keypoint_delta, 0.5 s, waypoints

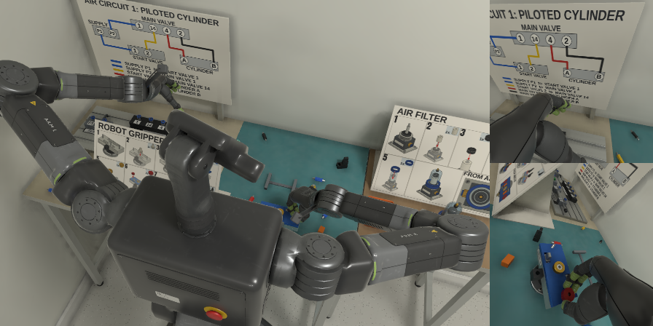R 164 1075 680, 0 100 0, -50 0 87, 16, tips 13 30 125, 24 61 125, 6 62 125, -10 42 56, -22 41 51. L -210 888 996, 57 81 13, 22 0 -98, 96, tips 15 12 123, 21 -106 124, 4 -106 125, -13 -107 122, -28 -104 102. Base. Camera 1159, 0 77 64, 100 0 0

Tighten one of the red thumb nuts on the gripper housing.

R501500500470499514528499489t505516496i499494498m500493497r499501500l500500500 L499500500500500500500500500 B500500500
